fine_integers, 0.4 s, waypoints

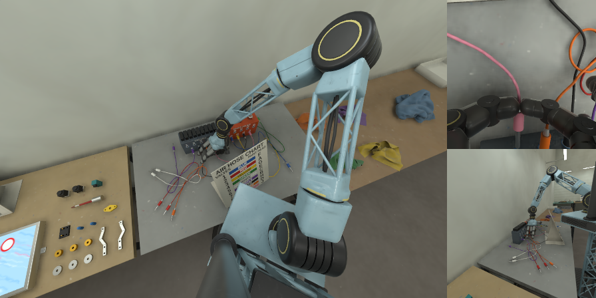R 346 435 30, -26 14 -96, -68 68 28, 0, tips 0 -15 158, 30 95 176, 0 8 160, -30 94 176. Camera -1 229 866, 42 19 -89, 40 -92 0
34616,43539,3034,11445,-27064,-3401,0,0,-1469,15799,3034,9533,17575,0,782,16035,-3035,9416,17580

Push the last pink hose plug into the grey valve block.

35616,44419,3211,11669,-27084,-3798,0,0,-877,15469,3034,9512,17583,0,-192,15415,-3034,9421,17574
